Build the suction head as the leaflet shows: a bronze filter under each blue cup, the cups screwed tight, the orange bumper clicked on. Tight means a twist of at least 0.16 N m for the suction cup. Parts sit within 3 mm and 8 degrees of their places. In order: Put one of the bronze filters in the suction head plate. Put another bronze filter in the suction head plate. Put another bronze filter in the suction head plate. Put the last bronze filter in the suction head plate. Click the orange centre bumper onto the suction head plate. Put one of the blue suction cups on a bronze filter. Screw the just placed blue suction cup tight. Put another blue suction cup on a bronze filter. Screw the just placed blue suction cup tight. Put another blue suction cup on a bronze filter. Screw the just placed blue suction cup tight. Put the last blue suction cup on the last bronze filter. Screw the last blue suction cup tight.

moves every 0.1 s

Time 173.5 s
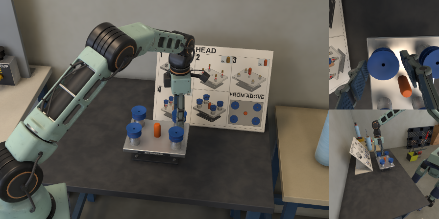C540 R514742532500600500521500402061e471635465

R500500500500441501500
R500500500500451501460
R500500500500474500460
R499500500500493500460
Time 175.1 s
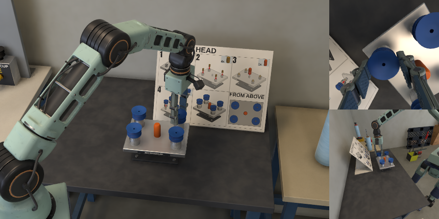C540 R514742533499600500441500419049e467635470

R500500497500557499500
R500500497499557499500
R499500497499557499500
R499500496499558499500
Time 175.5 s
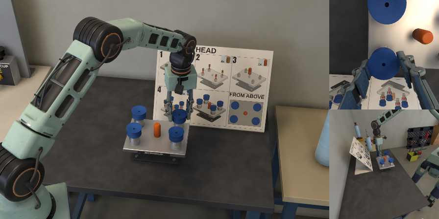C540 R515742533499600501400499494049e462635474

R499500496499558499500
R498499496499557499500
R498499496498557499500
R497499496498557499500
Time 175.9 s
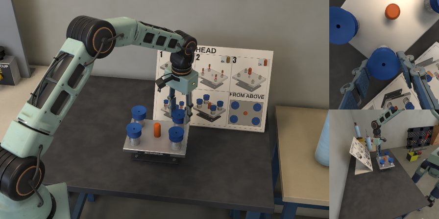C540 R515742533499600502424498565049e457635478

R497499497498558499500
R497499497498557499500
R497499497498557500500
R496499498498557500500
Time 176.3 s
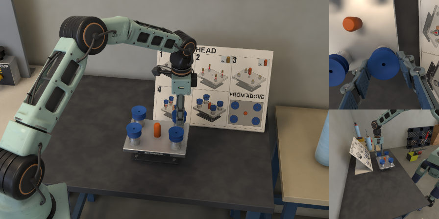C540 R515742533500600502513498599049e452636482

R496499498498557500500
R497499499498557500500
R497499499499556500500
R497499500499556500500
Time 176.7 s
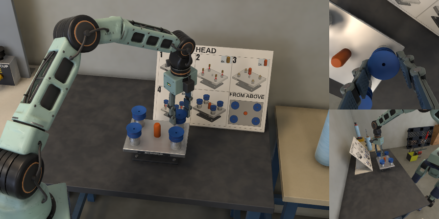C540 R515743532501600501578499562049e447639487

R498499500500557501500
R498498500500554500500
R499498501500546500500
R499498501500537500500
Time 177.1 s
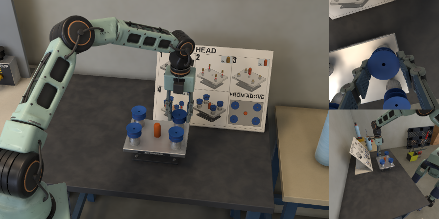C540 R515743532500600500597500477049e443643491

R499498501500528500500
R500498500500521500500
R500498500500514500500
R500498500500509500500
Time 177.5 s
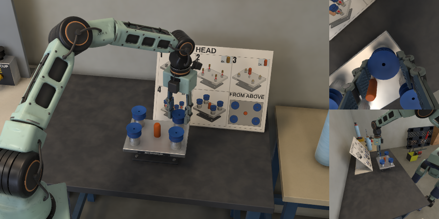C540 R514743532500600500585500447049e442644492

R500498500500505500500
hold
hold
R500498500500501500515
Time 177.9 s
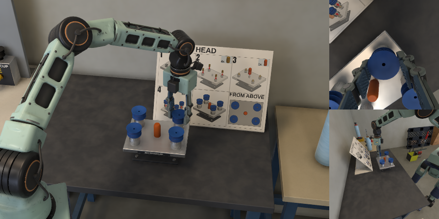C540 R514743532500600500583500444049e442644492

hold
R500499500
hold
hold
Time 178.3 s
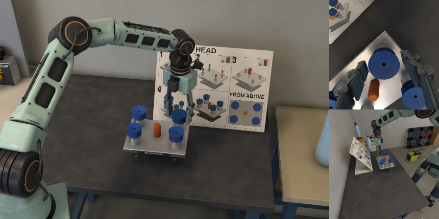C540 R514742533500600500582500443064e442644492

hold
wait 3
R500502500
hold
hold
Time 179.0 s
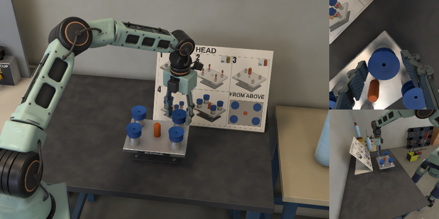C540 R514743532500600500582500443064e442645492

hold
R499489499501500499503
R498478498502500498508
R495473494506500495500
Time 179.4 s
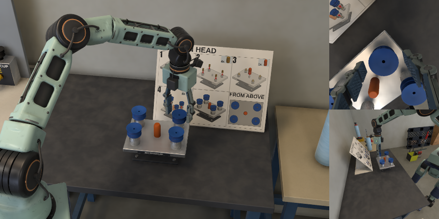C540 R514738532501600502582500443073e440641491

R492475490511500491505e468461481
R489476487513500489500
R487478485513500488503
R487481485513500488500
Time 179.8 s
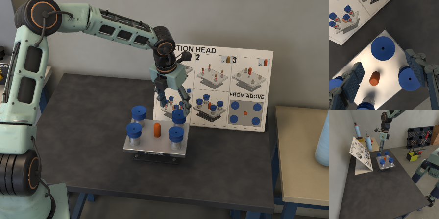C540 R510728527517596520582497443081e426623479

R486482484513500489500
R487484484512500490500
R489488487509500492500
R494494493504500496500
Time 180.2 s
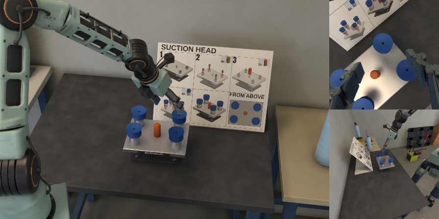C540 R504720520532587537581495442081e420608460

R498498498501500499500
hold
hold
hold
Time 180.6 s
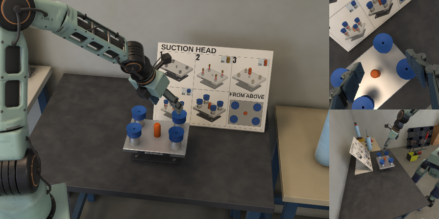C540 R504720520533586538581495442081e419607458

hold
hold
hold
hold
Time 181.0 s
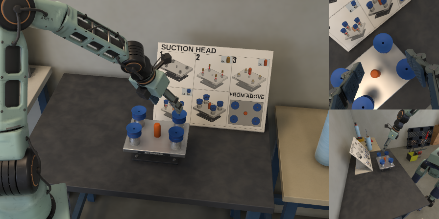C540 R504720520533587538581495442081e419607459

hold
